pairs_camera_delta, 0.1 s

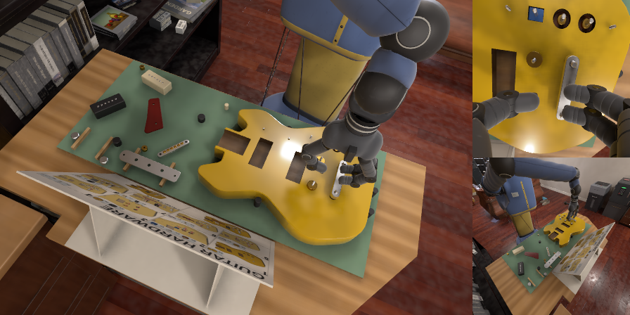R 221 37 733, -4 55 83, 95 27 -13, 29, tips 0 -26 158, 15 24 160, -15 25 160. Base. Camera 716, 8 -52 -85

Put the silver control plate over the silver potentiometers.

position x=-57 y=-8 z=-4 rotation rx=+0.6 ry=-5.9 rz=-8.7 grip=-1 thumb thumb_x=+0 thumb_y=+0 thumb_z=+0 index index_x=+0 index_y=+0 index_z=+0 middle middle_x=+0 middle_y=+0 middle_z=+0 | base forward=+0 left=+0 turn_left=+0.0
